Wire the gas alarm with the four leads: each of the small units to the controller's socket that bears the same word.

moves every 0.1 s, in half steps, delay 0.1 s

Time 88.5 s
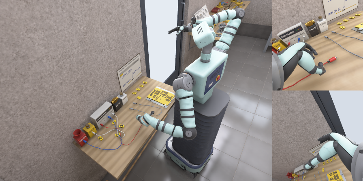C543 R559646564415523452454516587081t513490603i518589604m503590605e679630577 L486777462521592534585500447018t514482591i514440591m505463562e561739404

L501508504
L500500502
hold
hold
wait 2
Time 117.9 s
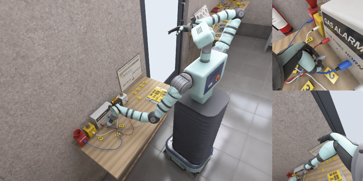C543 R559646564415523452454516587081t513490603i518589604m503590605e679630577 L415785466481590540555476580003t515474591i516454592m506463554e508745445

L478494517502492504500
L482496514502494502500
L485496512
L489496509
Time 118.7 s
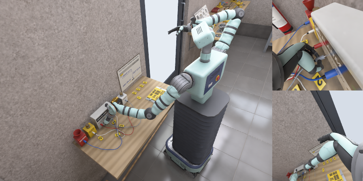C543 R559646564416523452454516587081t513490603i518589604m503590605e679630577 L409785470478589541551475582003t514473591i516454592m506463555e503742450

Lt502493498i501506497m500500499
Lt502492497i501507496
Lt502490496i502509495
L501498504500500502500t503483490i503516489
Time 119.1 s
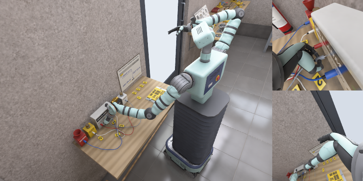C543 R559646564416523452454516587081t513490603i518589604m503590605e679630577 L409785470478589541551475582002t514472591i518454592m506463554e503742450

Lt504477484i503521482
L499496508500500502500
L497494508t505478486i503521483m500499499
L495494509502500502500t505482490i503518487
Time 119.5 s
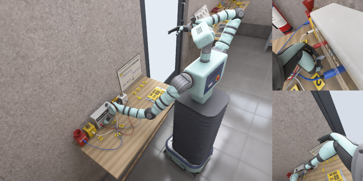C543 R559646564415523452454516587081t513490603i518589604m503590605e679630577 L409785471476588541551476582000t512471590i516454592m506463554e503742451

L493494511t505480488i504520485
L491494511t506478486i505521483
L492494513t506477484i505522481
L492494513t507477485
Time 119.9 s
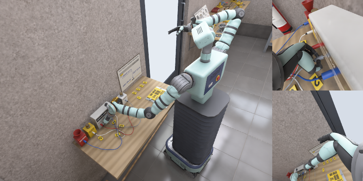C543 R559646564415523452454516587081t513490603i518589604m503590605e679630577 L408785472476588541551475582001t512471590i516454592m506462553e502741452

L490496513i505522482
L490496515
L490496515
hold
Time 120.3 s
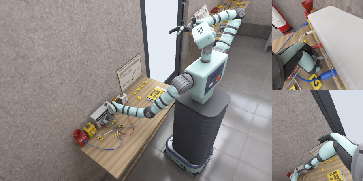C543 R560646563415523452454516587081t513490603i518589604m503590605e679630577 L407785472476588541551475582000t511471590i516453592m506462553e501740453

hold
L492498513500500500500
hold
L495496511
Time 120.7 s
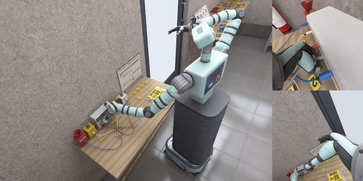C543 R559646564415523452454516587081t513490603i518589604m503590605e679630577 L407785473476588541551475583000t512471590i516453592m506462553e501740453

hold
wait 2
L501496504t505482489i504518487
L504496499500500500500t501494497i501507496
L504496499t499500500i500500501
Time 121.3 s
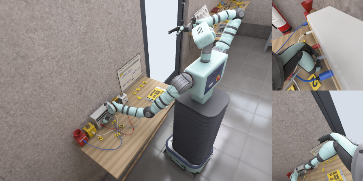C543 R559646564415523452454516587081t513490603i518589604m503590605e679630577 L407785473476588541551475582001t512471590i516454592m506462553e501740453

Lt500501500i500499500
Lt500502500i500498500
L504494499t500502499i500498499
L504478499t500506500i499494499m500500501e499496490
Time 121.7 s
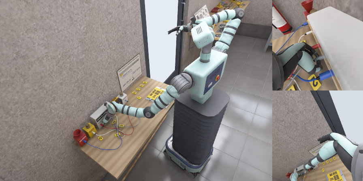C543 R559646564415523452454516587081t513490603i518589604m503590605e679630577 L407784473476588541551475583004t511473590i515451593m506462553e502741453

L506458497t501510501i499487498m500501504
L520436485t502508501i499489499m500500505
L535422471t502504500i499494500m500500505
L538424449m500500505
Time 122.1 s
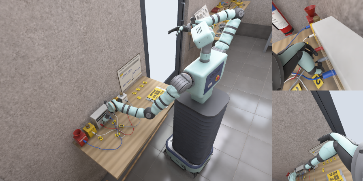C543 R558646564416523452454516587081t513490603i518589604m503590605e679630577 L409776471476588541551475583017t512481591i514440591m506463556e503741450

L533430429
L524434416m500501503
L513438412
L507444412e500478452
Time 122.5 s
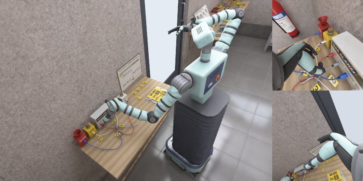C543 R559646564416523452454516587081t513490603i518589604m503590605e679630577 L416761457475588541551475583018t513482590i514439592m506463561e507742441

L505448415
L505454427
L505460441
L503470457
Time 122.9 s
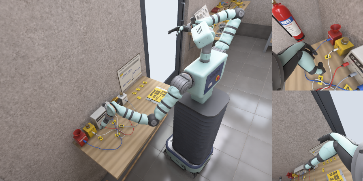C543 R559646564416523452454516587081t513490603i518589604m503590605e679630577 L417749437476588542551475582018t513482590i514439592m506463562e507737431

L502480471
L502488486
hold
hold
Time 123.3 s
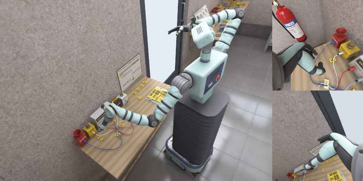C543 R559646564416523452454516587081t513490603i518589604m503590605e679630577 L417746431476588542551475582018t513482590i514439592m506463562e506735429

hold
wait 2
L504496503
hold
hold
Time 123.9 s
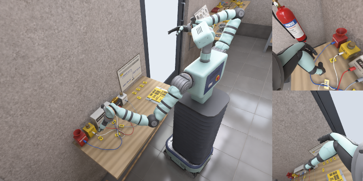C543 R559646564416523452454516587081t513490603i518589604m503590605e679630577 L417746431476588541551475583018t513482590i514439592m506463562e506735429

hold
hold
hold
hold
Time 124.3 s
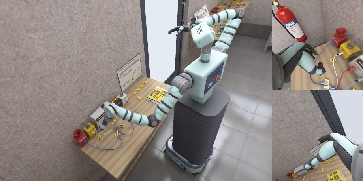C543 R559646564416523452454516587081t513490603i518589604m503590605e679630577 L417746431476588541551475583018t513482590i514439592m506463562e506735429

hold
hold
hold
hold
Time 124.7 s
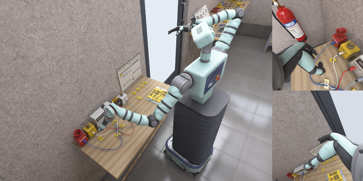C543 R559646564416523452454516587081t513490603i518589604m503590605e679630577 L417746431476588541551475583018t513482590i514439592m506463562e506735429

done
